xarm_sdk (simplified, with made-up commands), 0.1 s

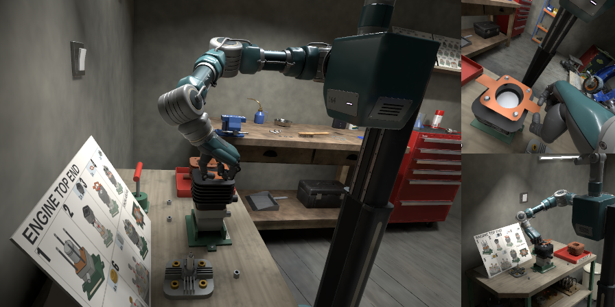R 432 54 997, -1 -18 -98, -100 -1 1, 7, tips 18 30 107, 18 61 108, 6 43 69, -10 41 61, -21 40 55. Base. Camera 574 645 1265, -26 -92 -30, -97 23 12
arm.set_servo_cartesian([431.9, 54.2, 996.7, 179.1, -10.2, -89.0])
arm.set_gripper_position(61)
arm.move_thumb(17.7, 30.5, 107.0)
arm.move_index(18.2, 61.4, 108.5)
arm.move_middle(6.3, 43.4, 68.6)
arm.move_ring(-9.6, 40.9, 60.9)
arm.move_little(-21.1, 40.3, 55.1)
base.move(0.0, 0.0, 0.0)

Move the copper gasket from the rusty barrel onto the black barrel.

arm.set_servo_cartesian([431.8, 53.9, 987.3, 179.2, -9.7, -89.0])
arm.set_gripper_position(0)
arm.move_thumb(18.0, 34.1, 104.1)
arm.move_index(19.1, 56.2, 105.8)
arm.move_middle(6.3, 43.4, 68.7)
arm.move_ring(-9.8, 41.0, 61.5)
arm.move_little(-20.7, 40.4, 55.1)
